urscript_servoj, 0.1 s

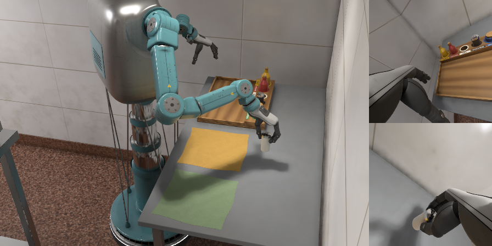R joints -28 45 22 117 18 -73 58, 312 -531 122, 0 0 -100, 64 -77 0, 27, tips 15 25 124, 21 67 125, 4 67 125. L joints 10 10 -42 129 -13 -100 39, 360 80 167, 1 0 -100, -100 0 -1, 96, tips 15 12 123, 21 -106 124, 4 -106 125. Torso joints 457. Base. Camera -513 -1673 1147, 32 76 -57, 91 -42 -3
servoj([-0.4851, 0.7819, 0.3902, 2.0415, 0.3204, -1.2796, 1.0174]) # right
rq_move(183) # right
set_thumb([0.015, 0.025, 0.124]) # right
set_index([0.021, 0.067, 0.125]) # right
set_middle([0.004, 0.067, 0.125]) # right
servoj([0.1812, 0.1760, -0.7246, 2.2567, -0.2185, -1.7515, 0.6753]) # left
rq_move(0) # left
set_thumb([0.015, 0.012, 0.123]) # left
set_index([0.021, -0.106, 0.124]) # left
set_middle([0.004, -0.106, 0.125]) # left
set_torso([0.457])
set_base([0.000, 0.000, 0.0000])

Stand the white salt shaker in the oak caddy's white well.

servoj([-0.3819, 0.8259, 0.2891, 2.1292, 0.3274, -1.3898, 1.0356]) # right
rq_move(223) # right
set_thumb([0.018, 0.051, 0.116]) # right
set_index([0.020, 0.049, 0.119]) # right
set_middle([0.004, 0.058, 0.122]) # right
servoj([0.1822, 0.1758, -0.7241, 2.2575, -0.2179, -1.7537, 0.6747]) # left
